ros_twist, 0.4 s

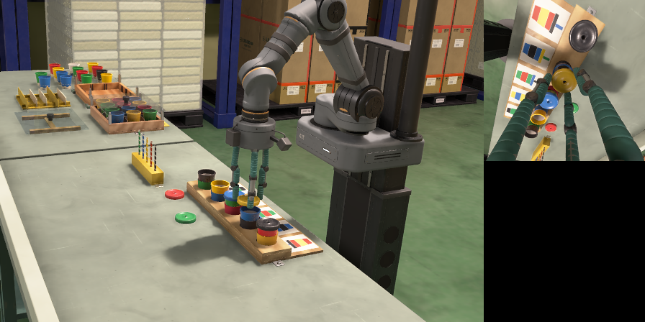R 441 196 107, 1 0 -100, 34 94 0, 54. Base. Camera 1111 1427 706, -44 -83 -34, -89 44 6

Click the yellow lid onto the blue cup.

twist: {linear: {x: -0.010, y: 0.003, z: -0.017}, angular: {x: 0.00, y: 0.00, z: 0.00}}
gripper: {position: 0.045}
cmd_vel: {linear: {x: 0.000, y: 0.000}, angular: {z: 0.000}}
